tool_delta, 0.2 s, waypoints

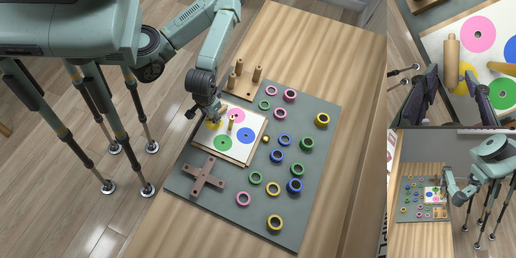R 66 896 549, 20 97 16, 63 0 -78, 47. Base. Camera 1819, 0 88 48, 100 0 0

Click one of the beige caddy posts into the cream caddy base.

R500500500500500500460 B500500500
